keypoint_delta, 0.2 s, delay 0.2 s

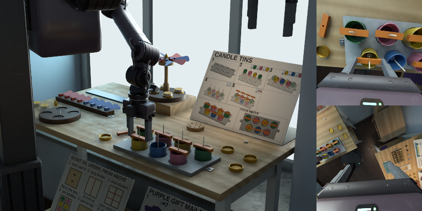R 255 171 1106, 0 100 0, 48 0 -88, 110. L -65 605 1534, 0 100 0, 75 0 -66, 69. Base. Camera 665, 0 31 95, 100 0 0

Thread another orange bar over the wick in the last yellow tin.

R500500500 L500501501512500489489499509 B500500500
